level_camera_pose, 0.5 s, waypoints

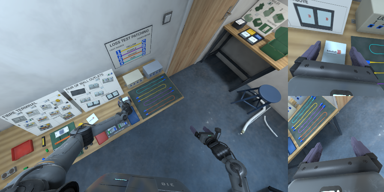R 401 774 44, -8 77 64, 99 14 -5, 94. L -200 939 321, -31 70 65, 90 0 43, 94. Base. Camera 994, 0 93 36, 100 0 0
R600693261492577564599514495094 L450735330469570565590500543094 B500500500

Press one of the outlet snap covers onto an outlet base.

L450735330470570565591500541094
